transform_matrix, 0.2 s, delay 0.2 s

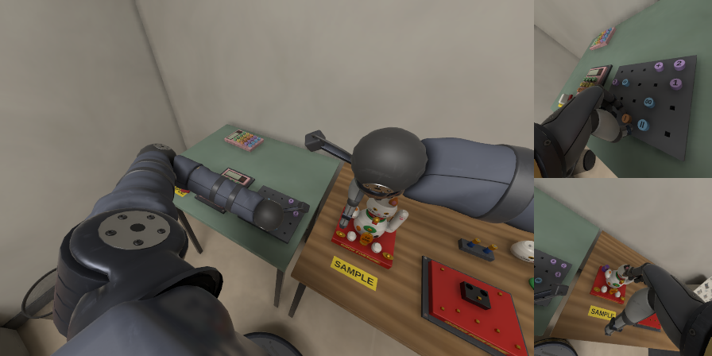R 433 85 270, 0 0 -100, 100 0 0, 96, tips 15 -12 123, 21 106 124, 4 106 125, -13 107 122, -28 104 102. L 388 317 28, 2 3 -100, -56 -83 -3, 12, tips 15 -28 125, 15 -66 126, 6 -43 74, -10 -40 66, -21 -39 60. Base. Camera 111 56 601, 53 49 -69, 67 -74 0
right matrix: 0.000 1.000 0.000 0.433 1.000 0.000 0.000 0.085 0.000 0.000 -1.000 0.270; gripper: 0.096; thumb: 0.015 -0.012 0.123; index: 0.021 0.106 0.124; middle: 0.004 0.106 0.125; ring: -0.013 0.107 0.122; little: -0.028 0.104 0.102
left matrix: 0.827 -0.562 0.018 0.388 -0.563 -0.826 0.029 0.317 -0.002 -0.034 -0.999 0.028; gripper: 0.012; thumb: 0.015 -0.028 0.125; index: 0.015 -0.066 0.126; middle: 0.006 -0.043 0.074; ring: -0.010 -0.040 0.066; little: -0.021 -0.039 0.060
base: 0.000 0.000 0.000

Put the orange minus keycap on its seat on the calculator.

left matrix: 0.832 -0.555 0.017 0.389 -0.555 -0.831 0.029 0.318 -0.002 -0.034 -0.999 0.028; gripper: 0.000; thumb: 0.015 -0.037 0.124; index: 0.016 -0.057 0.125; little: -0.021 -0.040 0.059
